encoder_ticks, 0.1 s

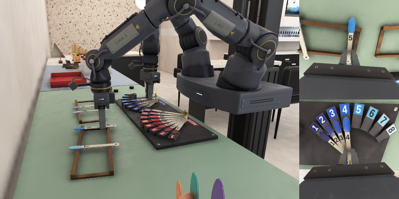R joints -21 41 -10 132 -52 17 58, 326 -130 50, 3 0 -100, 12 -99 0, 12. L joints -4 68 13 69 -41 55 28, 579 76 26, 0 0 -100, -14 -99 0, 12. Torso joints 533. Base. Camera 701 832 330, -35 -90 -27, -93 36 1
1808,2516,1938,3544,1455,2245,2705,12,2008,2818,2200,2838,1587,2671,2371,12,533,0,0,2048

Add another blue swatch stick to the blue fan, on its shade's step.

1839,2526,1965,3529,1475,2265,2678,24,2008,2816,2200,2838,1587,2672,2370,0,533,0,0,2048
